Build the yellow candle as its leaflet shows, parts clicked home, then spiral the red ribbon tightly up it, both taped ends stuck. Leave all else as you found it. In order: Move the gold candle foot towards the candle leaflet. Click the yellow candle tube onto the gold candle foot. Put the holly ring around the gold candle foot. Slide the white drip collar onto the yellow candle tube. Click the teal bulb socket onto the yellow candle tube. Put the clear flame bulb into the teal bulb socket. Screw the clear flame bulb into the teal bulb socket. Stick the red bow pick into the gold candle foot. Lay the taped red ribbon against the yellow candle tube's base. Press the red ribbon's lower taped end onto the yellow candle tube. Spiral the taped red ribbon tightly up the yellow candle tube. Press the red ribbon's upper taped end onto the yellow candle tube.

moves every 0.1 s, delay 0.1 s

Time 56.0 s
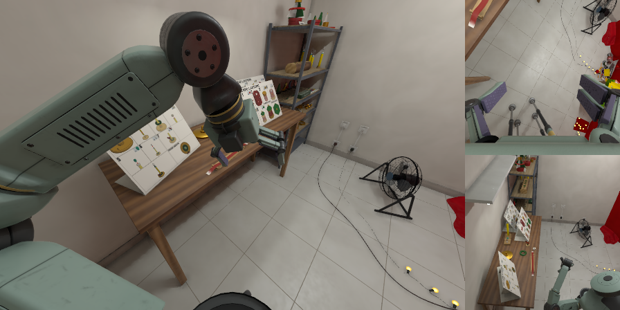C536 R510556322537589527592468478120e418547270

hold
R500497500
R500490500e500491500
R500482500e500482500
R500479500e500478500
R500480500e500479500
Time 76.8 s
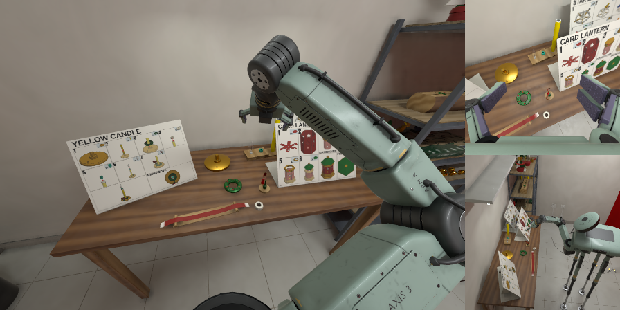C536 R526554370514574565598500478120e577557282

R487514513499499500460
R480522521498498500460
R475527526498497500460
R472529528498497500460
R471530529499497501465
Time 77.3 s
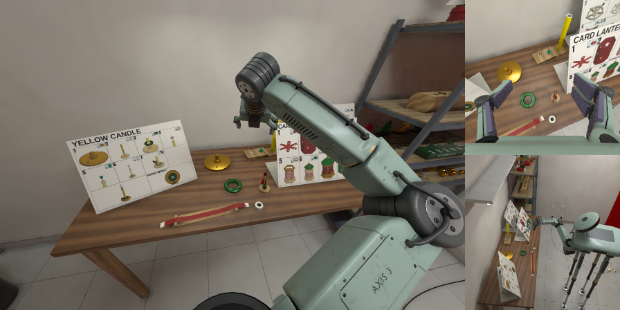C536 R517564380512576564598500482095e572560294

R472529528499496501500
R472529529498496500500e483507524
R472529528498497500500e482505523
R471530528499497500500
R471530529499497501500
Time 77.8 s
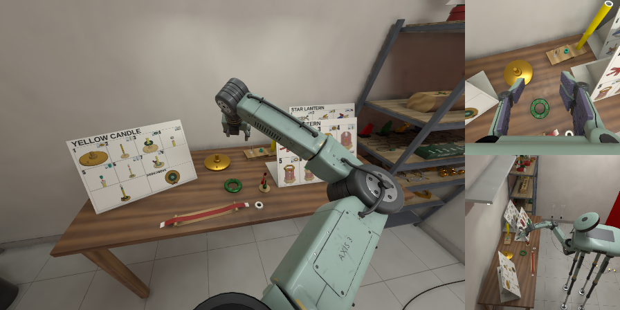C536 R501580395508579561599499488065e562564307

R473529529498497501500
R472529528498496500500
R472530528499496500500
R472530529499497501500
R473528528499497501500
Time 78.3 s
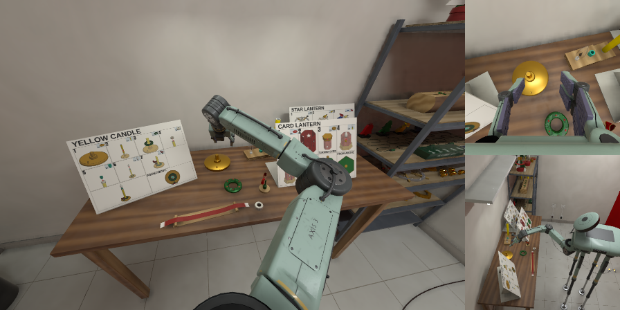C536 R486596411504581559600500494065e549572320

R479521521499497500500
R486515514
R492508508
R496504504
hold
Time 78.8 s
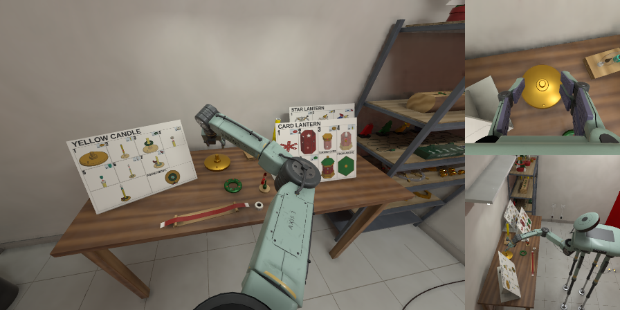C536 R477605419502582557600500497065e541575325

R500500501
hold
hold
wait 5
R500507501500499500471
R501516502e501505500
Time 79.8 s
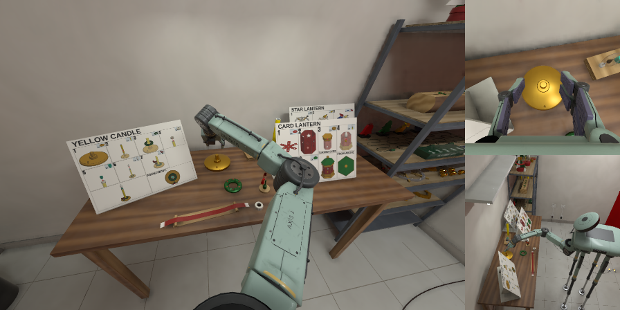C536 R477606420501582558600500498065e542576325

R501525504e501509500
R501530505
R500531505
R501529504
R500523502
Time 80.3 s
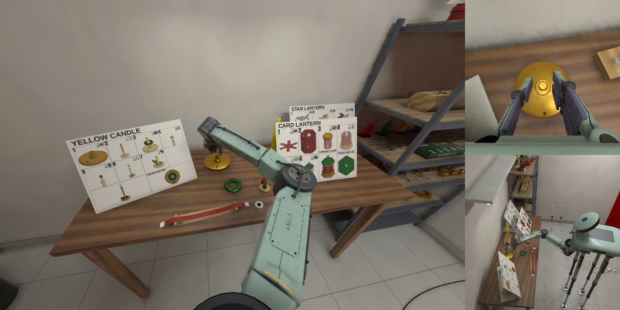C536 R478621422501582557600500498036e542582325

R500515500
R500510499
R501507500
hold
hold
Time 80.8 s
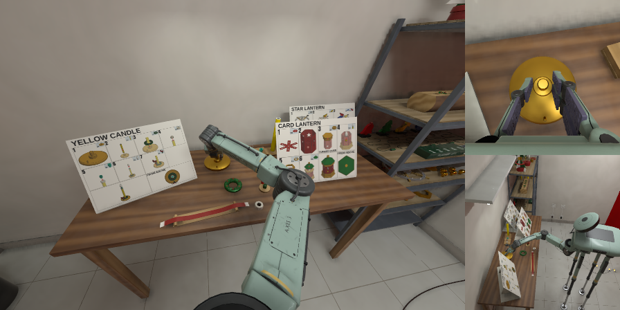C536 R478626422501582558600500498036e542585325

hold
R500500500499500500464
hold
hold
hold
R496500500
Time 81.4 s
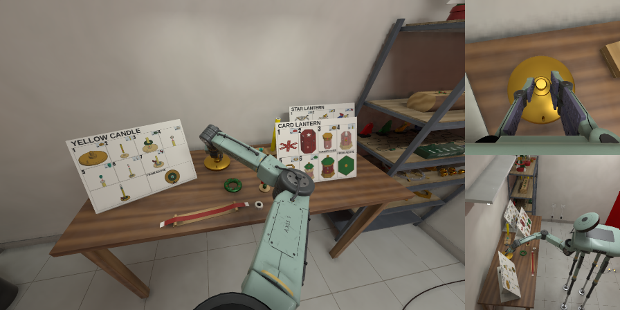C536 R479626422502582557600499498026e542585325

hold
hold
hold
hold
hold
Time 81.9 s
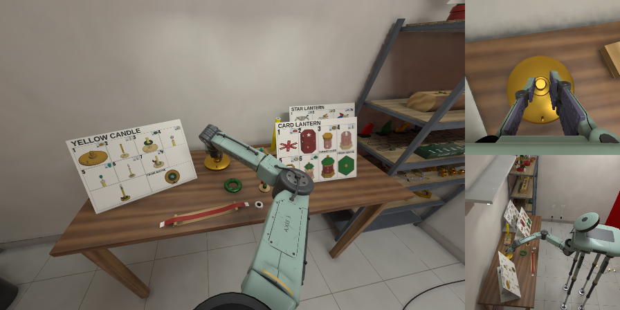C536 R479626422503582556600498498025e541584325

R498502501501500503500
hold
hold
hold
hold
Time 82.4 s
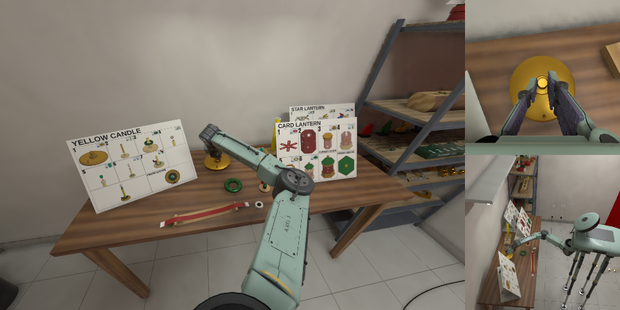C536 R478625422502582557600499498019e542585325

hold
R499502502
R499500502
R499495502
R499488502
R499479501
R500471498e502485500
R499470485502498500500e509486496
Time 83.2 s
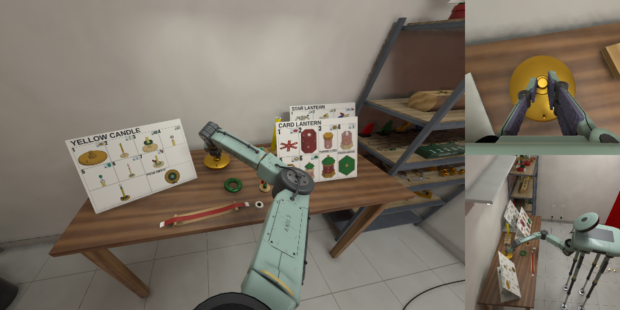C536 R478621422501583556600500498020e542581325

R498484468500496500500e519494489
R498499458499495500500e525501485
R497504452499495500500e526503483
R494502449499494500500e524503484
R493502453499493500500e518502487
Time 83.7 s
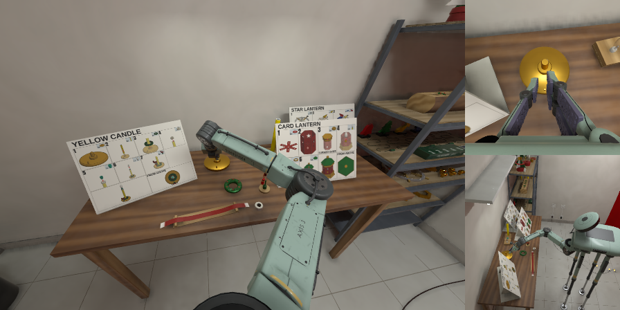C536 R476615403497582558600500506008e554581317

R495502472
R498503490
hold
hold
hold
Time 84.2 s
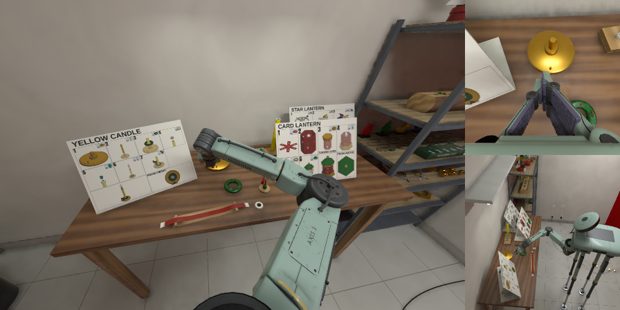C536 R474616393494582557599500511000e556581315

R502494518497502500540
R504489537494505500540
R504488544492506499540
R504488544493506499540
R504488540494506500540
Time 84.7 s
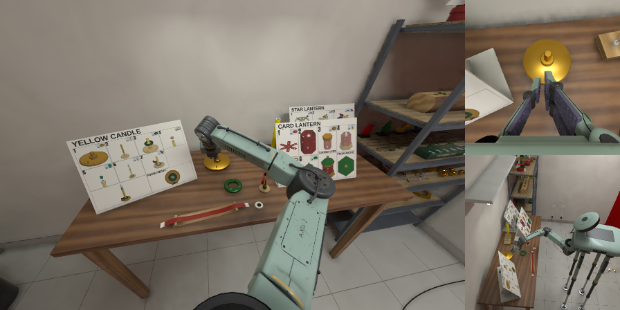C536 R476612408498587549600500504015e545577323

R504490535495505500540
R502493524496503499532
R501495513
R501498506500501500500
hold
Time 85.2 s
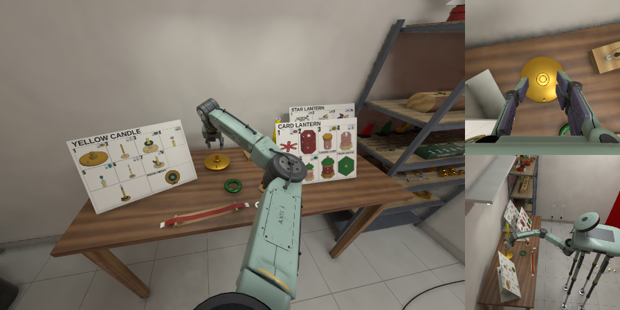C536 R477607421501591542600500498059e534573329

hold
hold
hold
R500500500
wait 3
R500506501500500500472e500499500
R500513502
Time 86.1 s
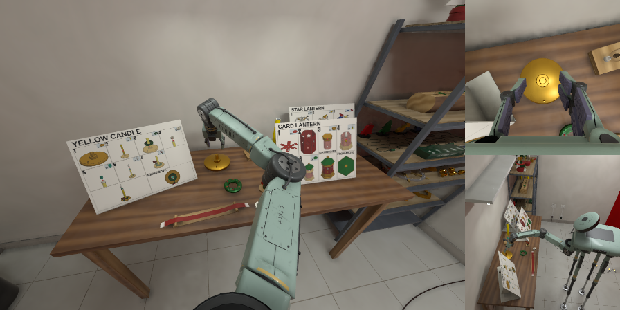C536 R477608421501591542600500497060e534573328

R501520503
R500525504
R500528504
R500526504
R500520502
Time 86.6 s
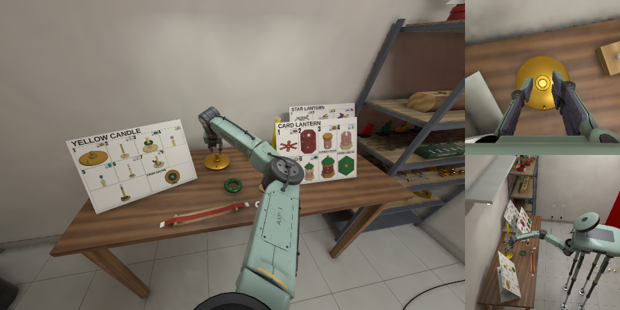C536 R478620423501591542600500497032e534579329

R500513500
R500508500
R500505500
R500503500
hold
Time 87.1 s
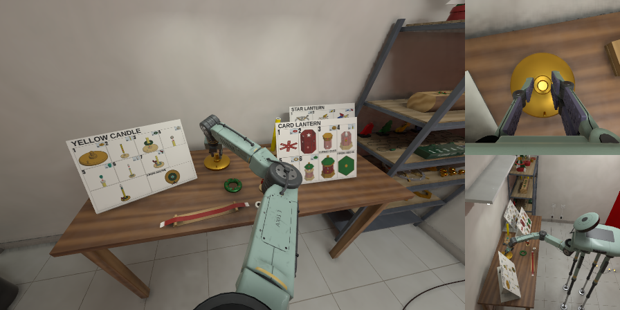C536 R478625424501591542600500497032e534582329

hold
hold
R500500500500500500468
hold
hold
hold
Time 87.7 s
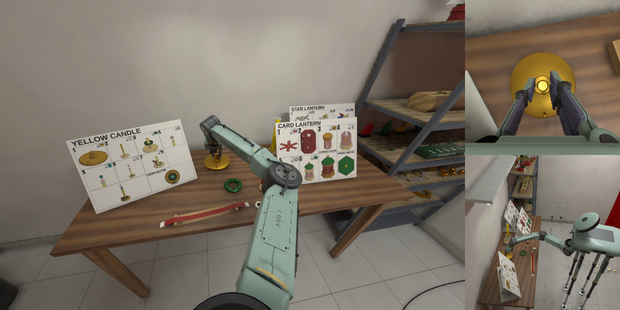C536 R478625424501591542600500497019e534582329

hold
hold
hold
hold
hold
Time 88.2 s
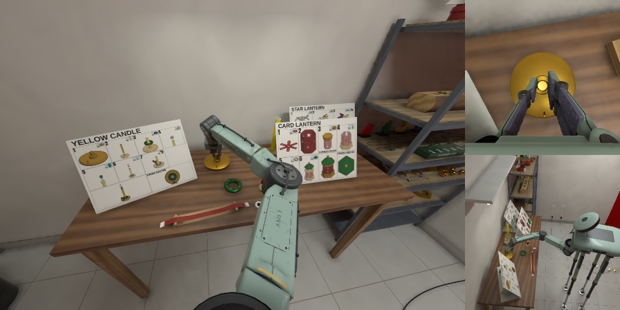C536 R478625424501591542600500497019e534582329

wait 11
R500498500
R500496500
R500492500
R500486500
R500481500
R500480499e500487500
R500480498
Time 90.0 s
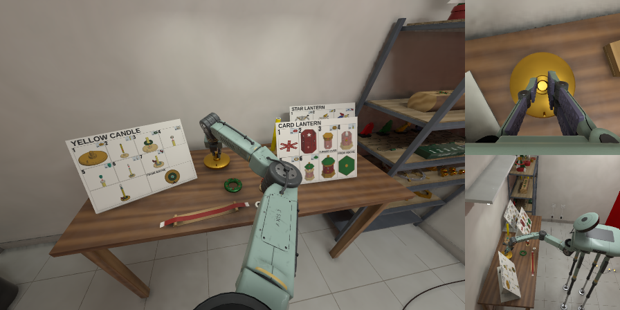C536 R478622424501591542600500497019e534579329

R500485498
R500490499
hold
hold
hold
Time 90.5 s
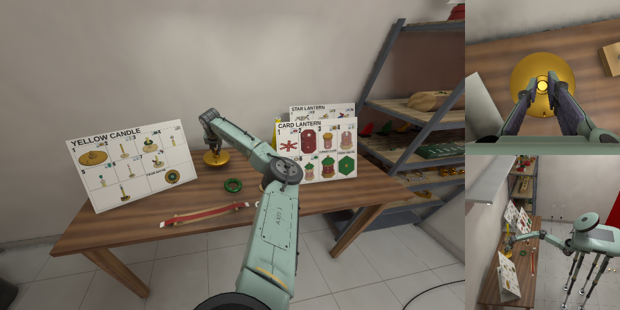C536 R478618423501591542600500497019e534577329

hold
hold
R500495498
R500494498
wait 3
R502495492501498500500
R504495485501497500500
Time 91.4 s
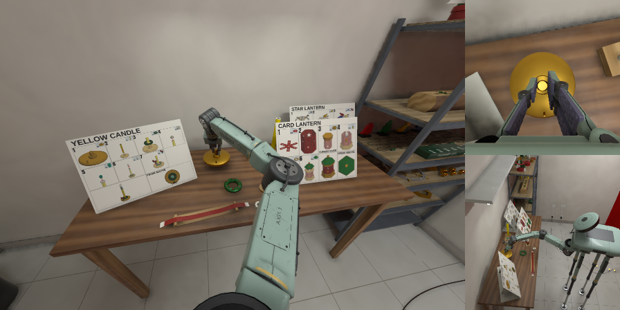C536 R478618422501591542600500498019e535577328

R506494477500496500500
R507494471500496500500
R507495469500495500500
R507495468500495500500e524501486
R507495469500495500500e522499486
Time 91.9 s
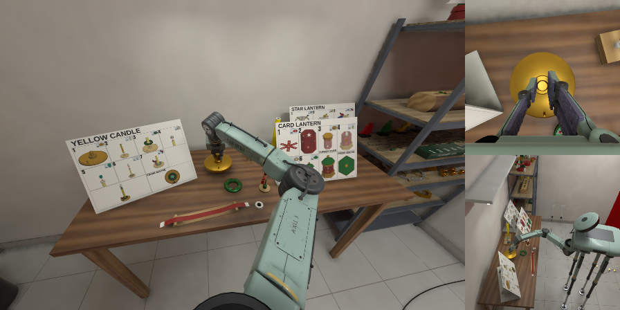C536 R481617408497590543600500507019e548579321

R506495469500495500500e523500484
R504495469500495500500e520502486
R502495468500494500500e518503487
R500496468500494500500e517502486
R498496469500494500500e514501488
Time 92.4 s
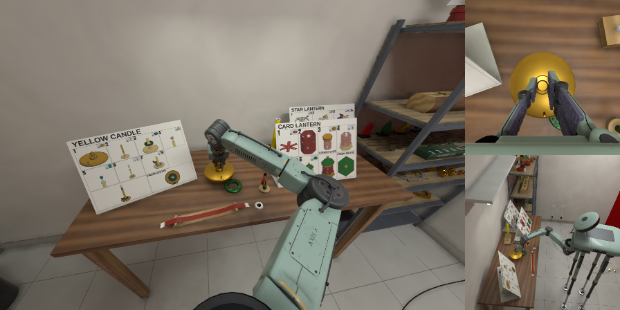C536 R483618392493590542599500517019e558581313

R496496468500494500500e514499488
R495496469500494500500e511499489
R492496471500494500500
R489496475500495500500
R485497478500495500500
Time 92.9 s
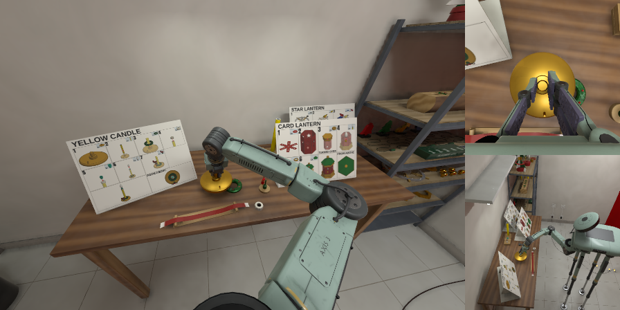C536 R479617376489590541596499527019e563582308

R482497482500495500500
R479496486500495501500
R477496488500495501500
R476496488500495500500
R476497489500495500500
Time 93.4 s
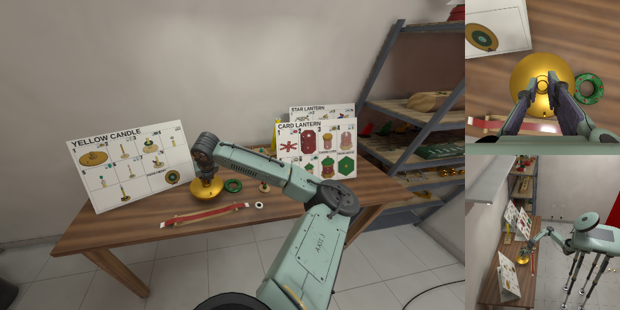C536 R468618369485591540593500536019e559582312

R479498491500496500500e489496510
R482501492500497500500e491496508
R489503495501498500500
R496505497
R500505498
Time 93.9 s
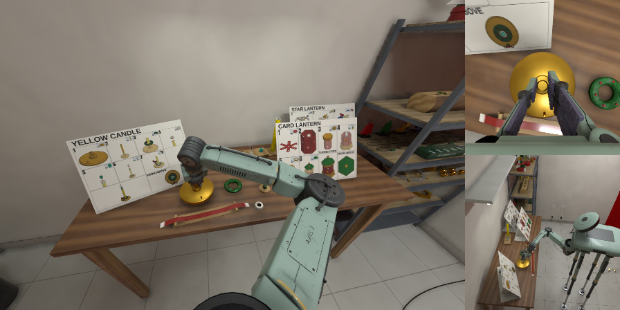C536 R460621366483590539591499541019e555582316

R500503499
R500500499
hold
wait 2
R501497499
R501499499
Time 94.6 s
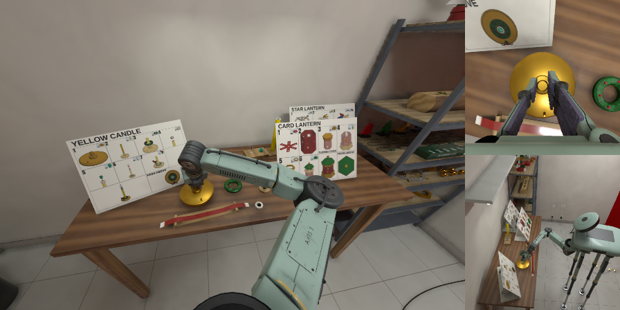C536 R460623366483591539591500540019e555584316

R501501499
R500501499500500501500
R500501499
R500501499
R501500499
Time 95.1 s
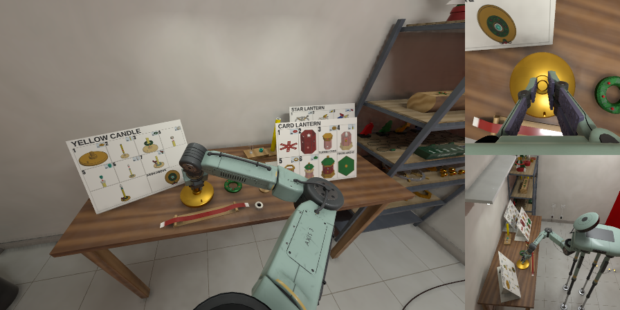C536 R460626366483590539591500540019e556586315

hold
hold
R500496499
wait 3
R500499500500500500540
R500499500500500500540
R500500499500500500540
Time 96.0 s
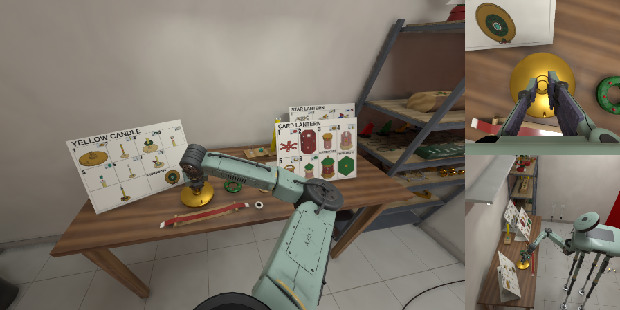C536 R460626366482590539591500540022e556586316

hold
hold
hold
hold
hold
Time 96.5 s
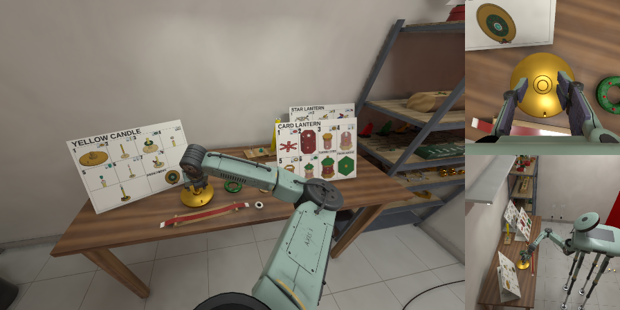C536 R460626366482590539591500540060e556586316

hold
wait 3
R500497500
R500492500
R501485501499501500500
R502477504500503499500
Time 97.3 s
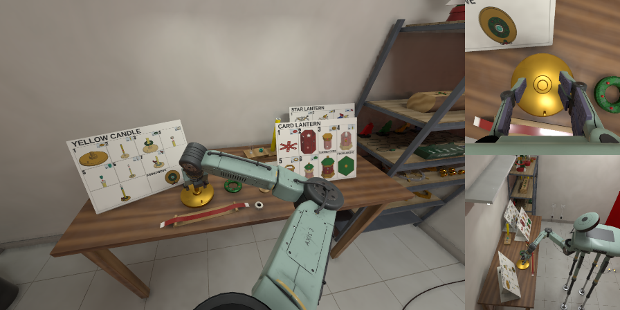C536 R460622366483591539592501540060e555584316

R503475511501506498500
R506480521501510498500
R509485530502515497500
R511487534503517496500
R515488535503518496500e486482508
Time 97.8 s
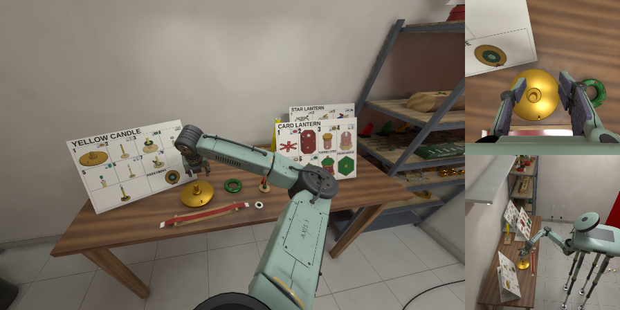C536 R464612378496590543598495520060e549576320

R522487536504518497500e489482505
R527487535506518497500
R530489531506516497500
R532490529506514497500
R536490529507514498500
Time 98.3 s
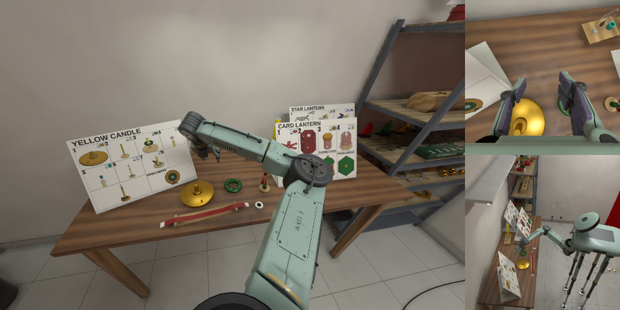C536 R478606396515586549599489488060e546569321

R539490528507513498500
R543490528507513498500
R544490528508514498500e506493495
R545490528508514498500
R545489528508514497500
